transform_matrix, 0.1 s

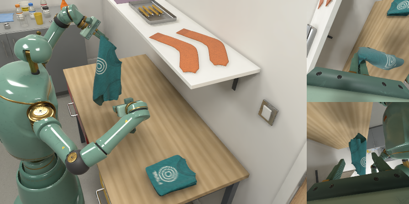R 448 -310 348, -1 86 -50, -100 -1 1, 81. L 480 69 500, 71 -25 -66, -71 -24 -67, 3. Base. Camera 163 -1237 1142, 33 71 -62, 92 -40 3
right matrix: -0.005 -1.000 -0.012 0.448 -0.503 -0.008 0.864 -0.310 -0.864 0.010 -0.503 0.348; gripper: 0.081
left matrix: -0.004 -0.705 0.709 0.480 -0.939 -0.242 -0.245 0.069 0.344 -0.667 -0.661 0.500; gripper: 0.003
base: 0.000 0.000 0.000

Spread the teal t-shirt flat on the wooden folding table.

right matrix: -0.001 -1.000 -0.010 0.447 -0.504 -0.009 0.864 -0.311 -0.864 0.006 -0.504 0.349
left matrix: -0.003 -0.705 0.709 0.472 -0.940 -0.240 -0.243 0.068 0.342 -0.667 -0.662 0.578; gripper: 0.000
